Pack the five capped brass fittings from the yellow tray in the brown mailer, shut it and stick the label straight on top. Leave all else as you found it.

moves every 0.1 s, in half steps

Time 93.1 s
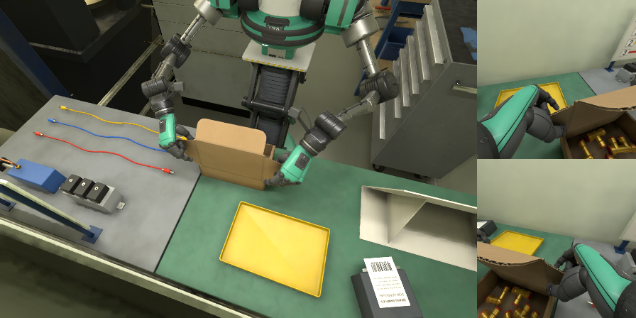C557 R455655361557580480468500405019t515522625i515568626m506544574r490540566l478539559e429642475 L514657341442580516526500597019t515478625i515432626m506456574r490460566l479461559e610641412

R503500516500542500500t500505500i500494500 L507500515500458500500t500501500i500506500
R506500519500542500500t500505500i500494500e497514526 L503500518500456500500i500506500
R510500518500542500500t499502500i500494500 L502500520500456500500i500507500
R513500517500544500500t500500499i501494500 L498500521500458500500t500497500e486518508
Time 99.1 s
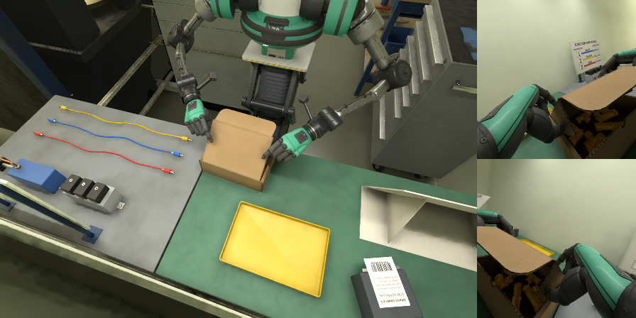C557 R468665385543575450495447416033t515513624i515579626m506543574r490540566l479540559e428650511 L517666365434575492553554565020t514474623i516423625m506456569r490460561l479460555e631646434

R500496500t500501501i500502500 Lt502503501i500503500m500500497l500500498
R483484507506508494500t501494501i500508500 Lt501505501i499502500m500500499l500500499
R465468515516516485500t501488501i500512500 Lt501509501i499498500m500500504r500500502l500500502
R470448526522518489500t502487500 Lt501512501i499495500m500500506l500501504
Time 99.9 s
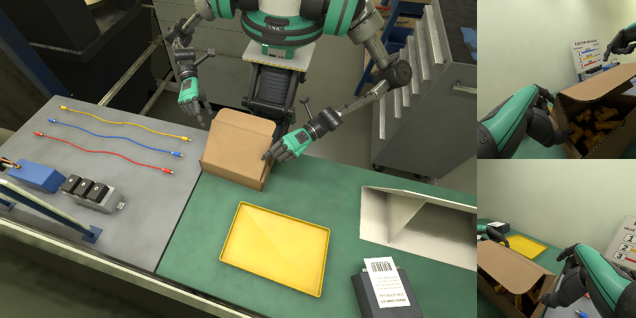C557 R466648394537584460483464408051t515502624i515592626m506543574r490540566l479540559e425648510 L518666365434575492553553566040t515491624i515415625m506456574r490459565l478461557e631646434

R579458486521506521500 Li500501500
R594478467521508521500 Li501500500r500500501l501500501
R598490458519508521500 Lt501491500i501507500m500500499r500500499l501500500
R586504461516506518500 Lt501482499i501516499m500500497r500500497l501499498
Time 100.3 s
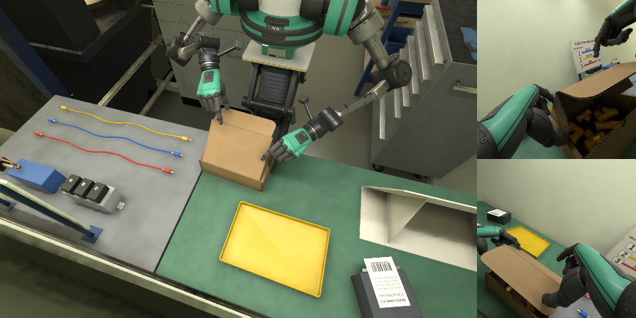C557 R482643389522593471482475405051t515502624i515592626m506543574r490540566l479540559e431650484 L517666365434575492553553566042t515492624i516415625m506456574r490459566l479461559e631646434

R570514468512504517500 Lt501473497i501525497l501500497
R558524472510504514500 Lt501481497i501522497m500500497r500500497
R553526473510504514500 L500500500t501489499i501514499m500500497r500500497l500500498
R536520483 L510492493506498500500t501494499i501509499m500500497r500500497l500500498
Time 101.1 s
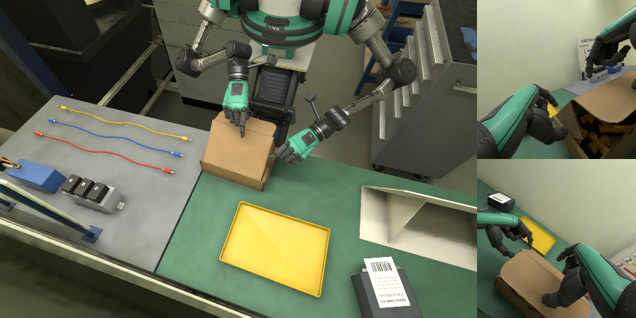C557 R497648382510597479482481404051t515502624i515592626m506543574r490540566l479540559e443650467 L522661361435576498551546573030t515484624i516422625m506456567r490460560l479460554e632642431

L510490491t500506500m500500506l500501503
L501498498502500499500m500500504r500500502l500500502
Rt501500500 Lr500500502
Ll500500502
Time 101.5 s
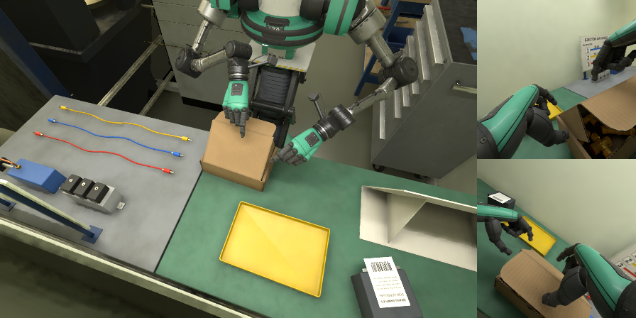C557 R497648382510597479482481403050t515502625i515592626m506543574r490540566l479540559e443649467 L523660360435576499550543575038t515490624i515417625m506456574r490460564l478461558e633642431

L499500498t500497500i500502500r500500502
L487504472511498496500t500491500i500508500
L469510440524496490500t500488500i500512500l501500501
L457512419532496488500t500489500i500512500
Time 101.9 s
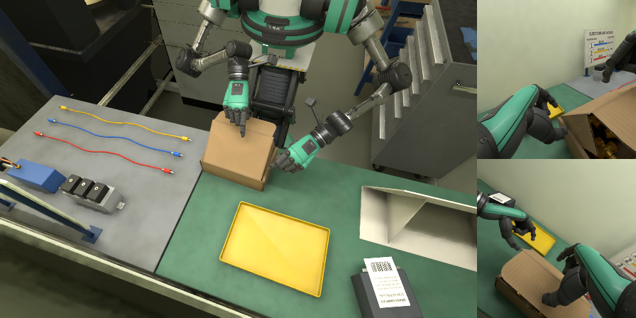C557 R497648383509597479482481404050t515502625i515592626m506543574r490540566l479540559e443649467 L520662353438578507551533580024t515480625i515426625m506456574r490460566l479461559e627643426

L453514416533496486500t500490500i500512500
L452516425535496485500t500491500i501512500
L449516436533496486500t500490500i501512500
L439522464529496485500t500490500i501506500
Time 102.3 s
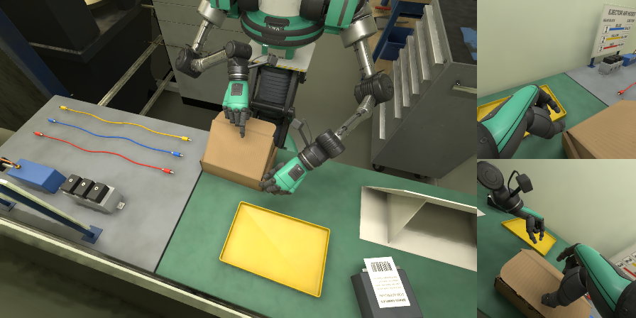C557 R497648382509597479482481403051t516501625i515592626m506543574r490540566l479540559e443649467 L510665339445580525551508586005t515469625i516440626m507456574r490460566l479461560e607643412

Rt500501500 L426528491524496484500t500496500i500504500
Rt500501499 L418532512523496485500t500498500i500501500
L418532521521496485500t501496498i501507498m500500499l500500499
L422534526519496488500t500499500i500501500m499500500l499500500
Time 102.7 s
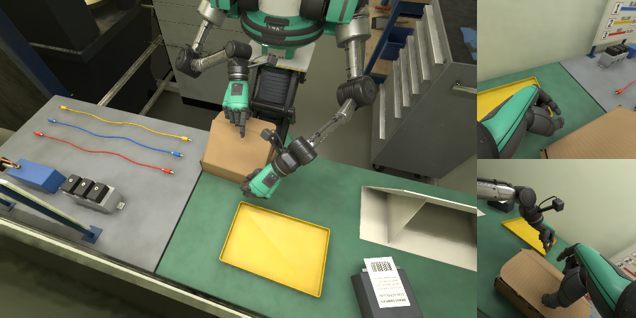C557 R497648382509597479482481403051t516501624i515592626m506543574r490540566l479540559e443649467 L494672341453580537549489587000t516463624i516445625m506456574r490460566l479461559e589640406

Rt499501500 L427534527519496488500t500497499i500503499l500499500
L450532528514496492500t500493498i501506498m500500498r500500498l500500499
L479526527t500500501i500498500m500500501r499500500l501500500
R501510496 L500520521
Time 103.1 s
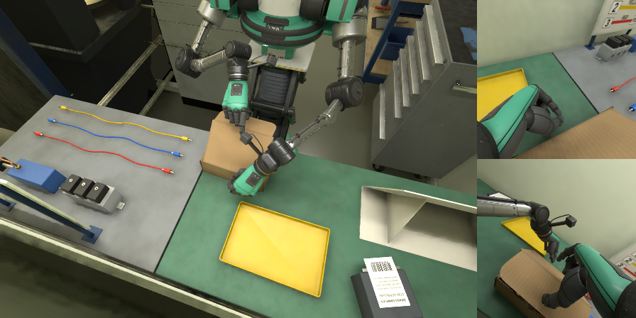C557 R497648382510597479482481403051t515501624i515592626m506543574r490540566l479540559e443649467 L486678347456579543546479586000t515461624i517446624m506456574r490460565l479461559e580640406

R502522487500498500500 Lr500500501l500500501
R500532481 Lt500501500
R494534479t500502501
R490534474
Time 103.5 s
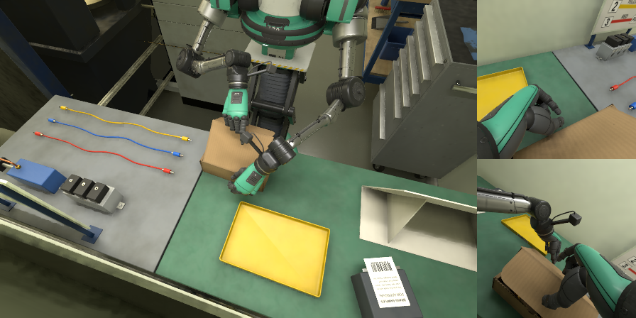C557 R497654379510597480483482403053t515499624i515592626m506543574r490540566l479540559e444650468 L486678348455579542546480586000t515463625i516443625m506456575r490460566l479461560e581641406

R487530471
R490520476t500506501
R494510487t500508501
Rt500509501
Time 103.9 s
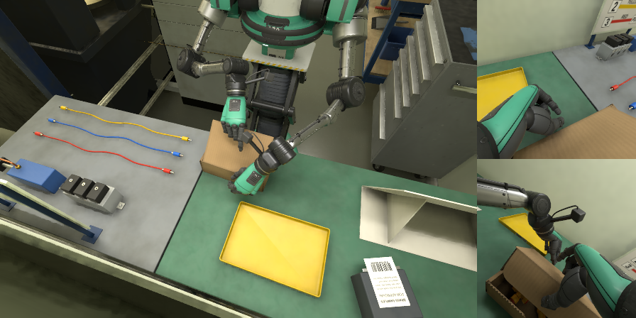C557 R495657375510597480483482403055t515498624i515592626m506543574r490540566l479540559e444651468 L486678348455579542546480586000t515463624i516443625m506456575r490460566l479461560e581641406

hold
Rt500510501
Rt500510501
Rt500510501
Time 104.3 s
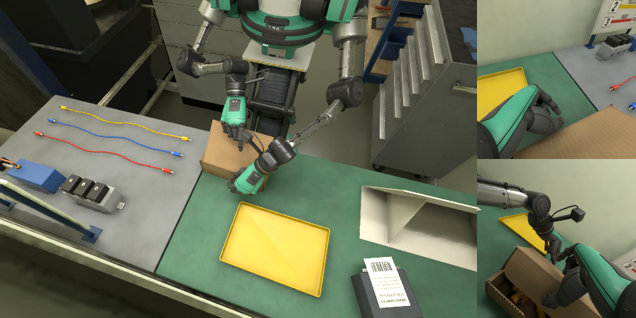C557 R495657375510597480483482403052t515500624i515592626m506543574r490540566l479540559e444651468 L486678348455579542546480586000t515463624i516443625m506456575r490460566l479461560e581641406

Rt500510501
hold
hold
hold
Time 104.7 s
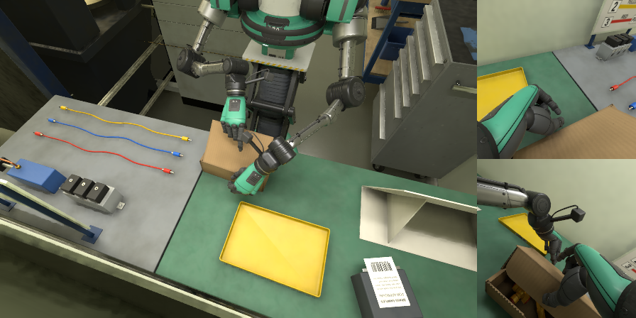C557 R495657375510597480483482403050t514502625i515592626m506543574r490540566l479540559e444651468 L486678348455579542546480586000t515463625i516443625m506456575r490460566l479461560e581641406

R502514501494500502500e491502513
R504526507489500505500
R508534512485500507500t501507500
R506534513483500507500
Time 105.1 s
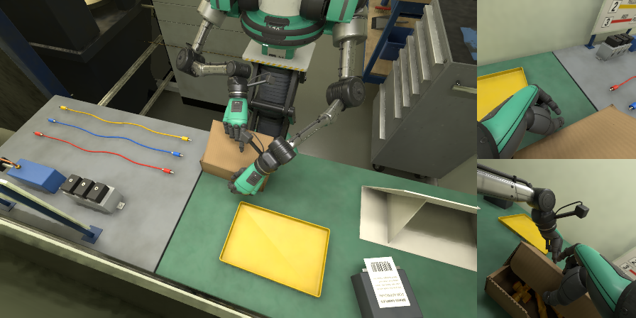C557 R496661377507596473483474405047t515505625i515592626m506543574r490540566l479540559e443652471 L486678348455579542546480586000t515463624i516443625m506456575r490460566l479461560e581641406

R506534513481500508500t500504500
R507534515480500508500t501503500
R507534515480500508500t500502500
R507532517483500505500t500501500
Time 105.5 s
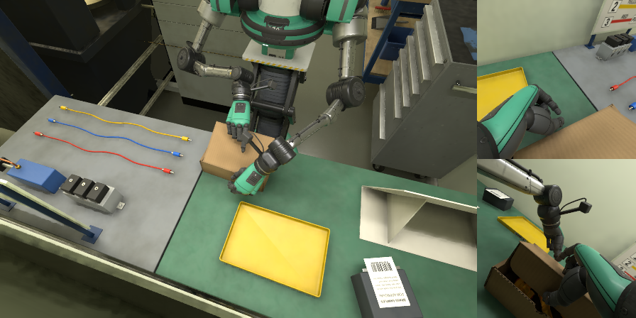C557 R497667380502592461485462409048t515504624i515592626m506543574r490540566l479540559e442656479 L486678348455579543546480586000t515463625i516443625m506456575r490460566l479461560e581641406

R507524517498500501500m499500500
R507516517515500493500t500501500
R506510513526500488500
R506510513531500486500
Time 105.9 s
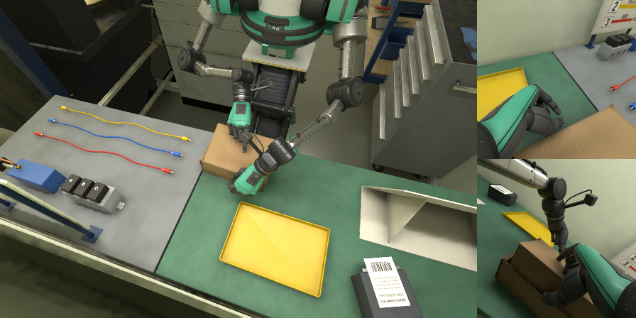C557 R499671383507595471483472405049t515504624i515594625m506544574r490540566l479540559e442657480 L486678347455579543546480586000t515463624i516443625m506456575r490460566l479461560e581641406

R505514511532500488500t500499500
R504520507530500489500t499497500m501500500
R503524503524498490500t500497500i501494500
R500522500519500492500
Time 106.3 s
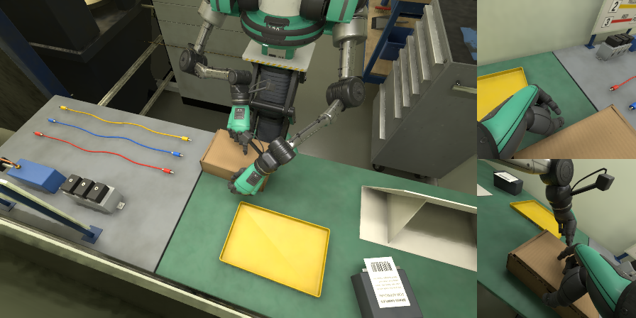C557 R499674385514598489482491402052t515502624i515595625m506544574r490540566l479540559e444656477 L486678347455579543546480586000t515463625i516443625m506456575r490460566l479461560e581641406

R500514500i501493501e498496492
R501508502504500499500i500493501
hold
Ri500493501
R501500502t499503500i500492501 L499496496t500503500i499496501
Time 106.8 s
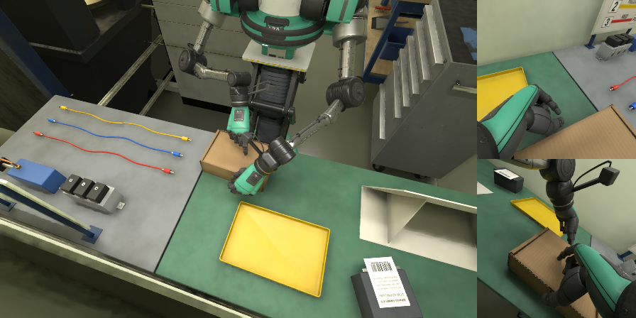C557 R499675385515598491482493402052t515502624i515594625m506544574r490540566l479540559e444656476 L486678347455579543546480586000t515463625i516443625m506456575r490460566l479461560e581641406

R496474501503500497500t499509500i500488501 L497474482499500498500t500509500i499491501
R487446500500502494500t500512500i500486500 L498454465497498497500t500511500i499489500
R456434494492506486500t500511500i500489500 L517452445487490491500
R422444492485508477500t500511500i500489500 L542470433479482486500
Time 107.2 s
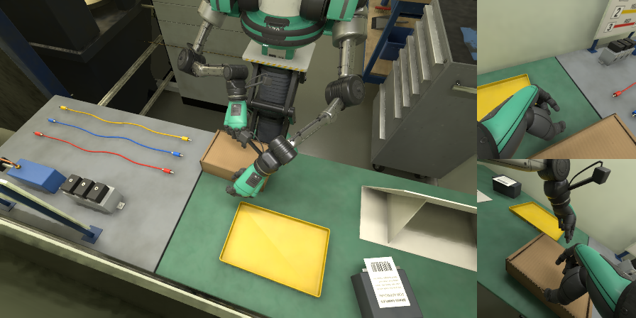C557 R496667384519598489480493402034t515513624i515580625m506544574r490540566l479540559e442654476 L487672341456581539544481588014t515473625i515433625m506456575r490460566l479461560e579636404

R400460493481508470500t500509500i500488500 L559484427474476483500
R393470493482508468500t500509500i500494500 L562492431472476483500
R388484490488506468500t500508500i500494500 L567500431472476483500e531488493
R387490484497502470500t501502499i501494499 L565502432472476483500e527488494
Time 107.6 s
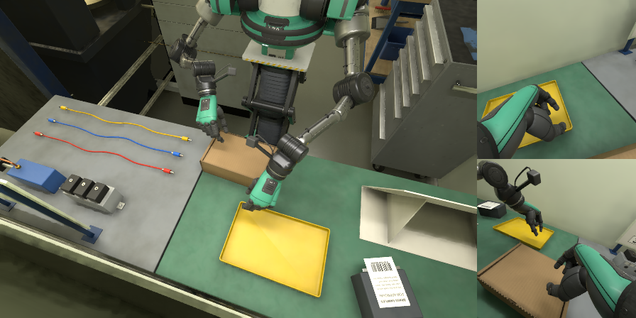C557 R476660382539589477473487404018t515524625i515570626m507544574r490540566l479540559e432652489 L499670326462591516527494596016t515475624i515432625m506456575r490460566l479461560e585634402

R388494482508502470500t501512497i502483496m500500498r500500498l500500499 L566506430474476483500
R396496482514504471500t500502500i500499500m499500500r500500501l500499501 L564510430473478481500
R434496489511502480500t500508499i500494499m500500499r500500499l500500499 L566510430471478482500
R474498497t500497502i499508502m500500501r500500501l500500501 L567512431471478482500
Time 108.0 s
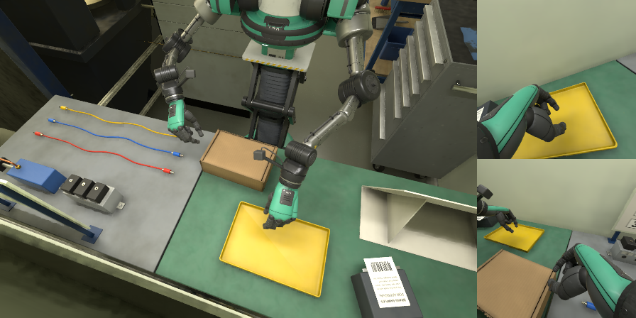C557 R457659379555582482470499404007t515530623i516561624m506544574r490540566l479539559e427647491 L513672310473596493511511599016t515475624i515432625m506456575r490460566l479461560e587632401

R499498502502500499500t500497501 L569514433472476483500
R502500501 L572514436472476483500
R502500499 L580510446472478483500
L588506459469478482500
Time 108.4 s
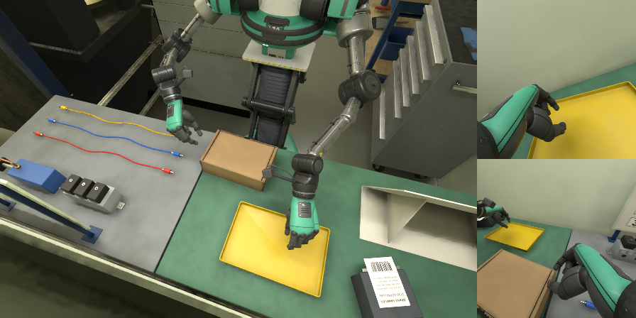C557 R456659379555582483470500404012t515527624i515566625m506544574r490540566l479539560e427647491 L529674297487595471498529596016t515475624i515432625m506456575r490460566l479461560e588632401

L597496475469478482500e551510510
L603488487470478484500
L606484497473478485500
L604482499472478483500
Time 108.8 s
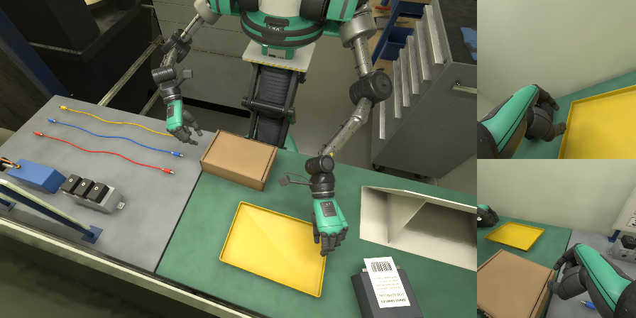C557 R457659379555582483470500404012t515527624i515566625m506544574r490540566l479539560e427647491 L550672293504587452488548587016t515475624i515432625m506456575r490460566l479461560e599635404

L605480501472478483500
L605480501472478483500
L606482499472478483500e543500516
L603488496473478485500e531498513
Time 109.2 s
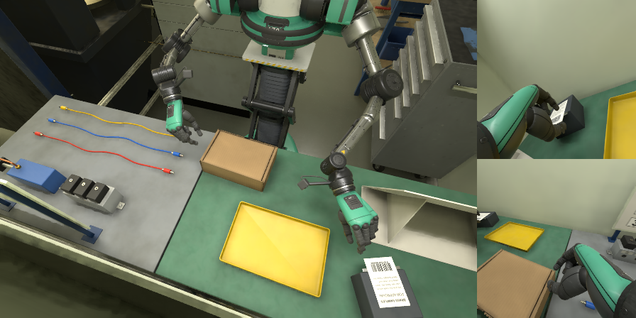C557 R456659379555582483470500404012t515527624i515566625m506544574r490540566l479539560e427647491 L572667292522575437483566573016t515475624i515432625m506456575r490460566l479461560e609636408

L588504486477480486500e508502506
L567520480482484489500
L537520483
L514508491495496497500
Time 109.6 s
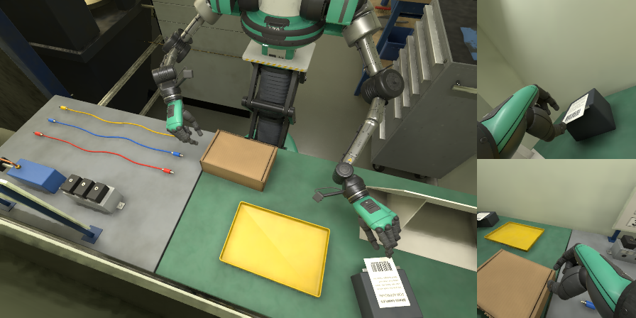C557 R457659379555582483470500404012t515527624i515566625m506544574r490540566l479539560e427647491 L587669289534564431481576562016t515475624i515432625m506456575r490460566l479461560e609637409

hold
hold
hold
hold
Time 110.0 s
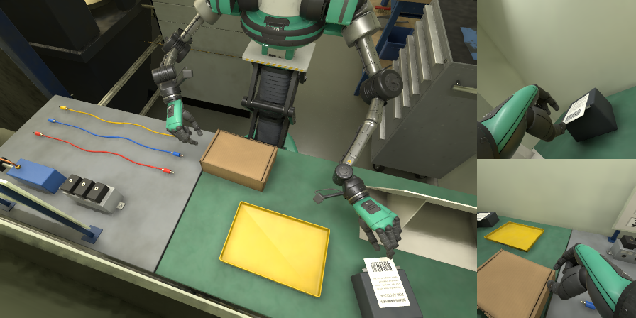C557 R457659379555582483470500404012t515527624i515566625m506544574r490540566l479539560e427647491 L587669289534564431481577561016t515475624i515432625m506456575r490460566l479461560e609637409

L498514492
L497526484
L498522473
L501506468
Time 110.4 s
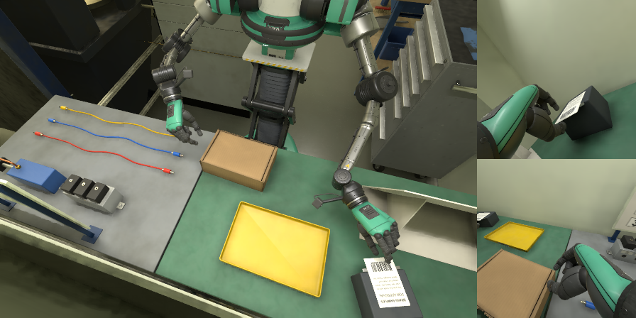C557 R457659379555582483470500404012t515527624i515566625m506544574r490540566l479539560e427647491 L587673286534564431480577561016t515475624i515432625m506456575r490460566l479461560e604638407

L501494475
L502486485
hold
L501494498
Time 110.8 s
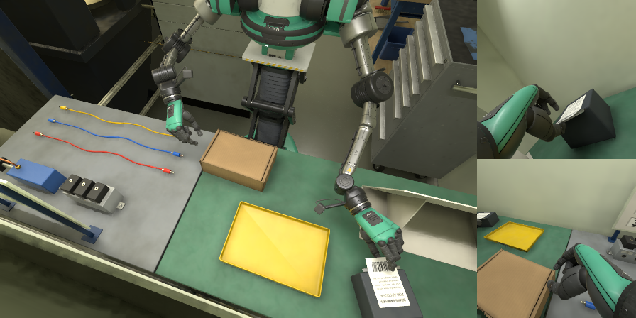C557 R456659379555582483470500404012t515527624i515566625m506544574r490540566l479539560e427647491 L587671282534564431480577561016t515475624i515432625m506456575r490460566l479461560e600636405

L500498500
hold
Lt500496500i500502500
Lt500494500i500504500
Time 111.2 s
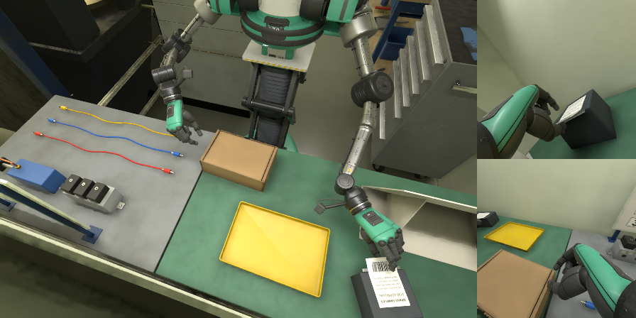C557 R456659379555582483470500404012t515527624i515566625m506544574r490540566l479539560e427647491 L587671282534564431481577561015t515474624i515432625m506456575r490460566l479461560e600636405

hold
Lt500495500i500504500
Lt500495500i500504500
Li500504500
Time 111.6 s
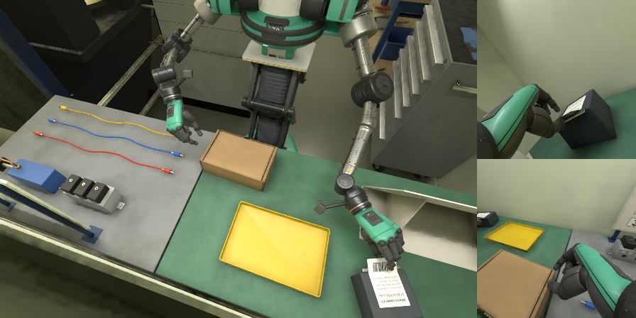C557 R457659379555582483470500404012t515527624i515566625m506544574r490540566l479539560e427647491 L587671282534564431481577561006t515467625i516437625m506456575r490460566l479461560e600636405

Lt500495500i500505500
Lt500495500i500505500
Lt500495500i501505500
Lt500495500i501505500
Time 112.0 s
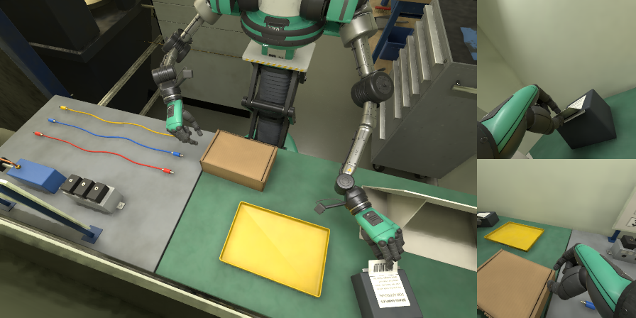C557 R456659379555582483470500404012t515527624i515566625m506544574r490540566l479539560e427647491 L587671282534564431481577561000t515462625i516443626m506456575r490460566l479461560e600636405

Lt500495500i501505500
Li500505500
Lt500493497i501507497m500500499
Lt502480491i503519491m500500497r500500497l500500498
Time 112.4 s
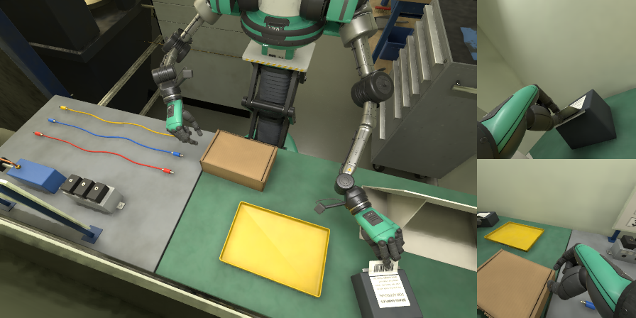C557 R456659379555582483470500404012t515527624i515566625m506544574r490540566l479539560e427647491 L587671282534564431481577561000t515459625i516447626m506456575r490460566l479461560e600636405

Lt504469484i506528484l501500497
Lt504468483i505530482m501500497r500500497
Lm501500497r500500497l501499497
L498496499m500500497r500500497
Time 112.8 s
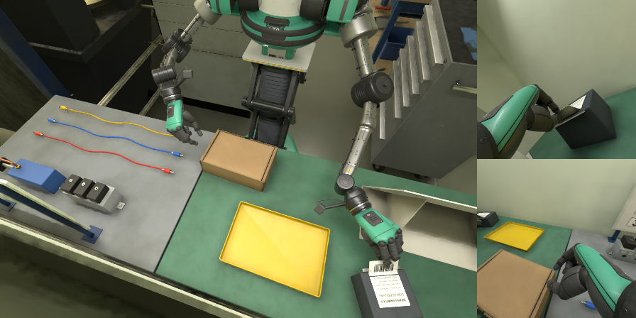C557 R456659379555582483470500404012t515527624i515566625m506544574r490540566l479539560e427647491 L587671282534564431480577561000t514456624i517448625m507456571r490460562l479461556e600636405

L497492497m500500497r500500497l500500498
L495484491m500500497r500500497l500500498
L497476484
L497468476t506469484m500500497r500499497l500499498
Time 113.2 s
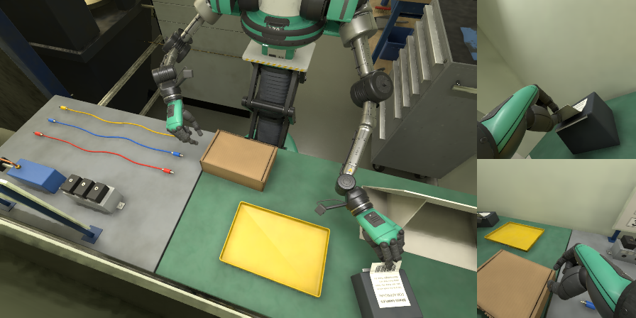C557 R457659379555582483470500404012t515527624i515566625m506544574r490540566l479539560e427647491 L587668280535564431480577561000t513456623i517448625m507456567r490460559l479460553e599635404

L499462471
L501458470t507470484m500500497l500499498
L502456472m500499498r499499499
L502456472
